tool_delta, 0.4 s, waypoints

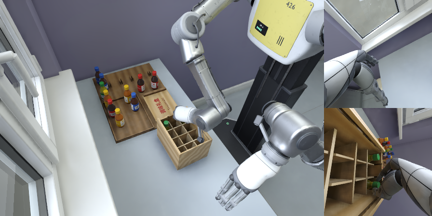R 107 836 658, 19 78 60, -95 -1 32, 12, tips 15 31 134, 17 71 135, 7 49 68, -11 47 60. L 216 632 245, 0 100 0, 81 0 58, 104, tips 9 10 133, 25 -112 135, 7 -113 135, -11 -113 131. Base. Camera 964, 0 76 65, 100 0 0

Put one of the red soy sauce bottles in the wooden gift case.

R462522455500521505501t500498500i500501500m500499510r500498509 L500500500500500500500 B500500500
